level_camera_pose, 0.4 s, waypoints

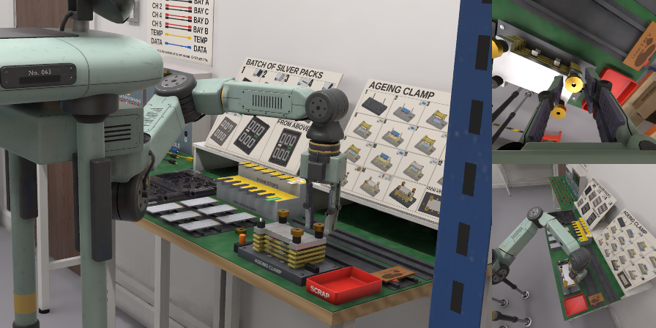R 174 514 1637, 0 100 0, 89 0 -45, 33. Base. Camera 1424, 1 23 97, 100 -4 0
R544628659500600500589500455033 B500500500

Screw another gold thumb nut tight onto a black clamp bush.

R544628659500600500599500489000
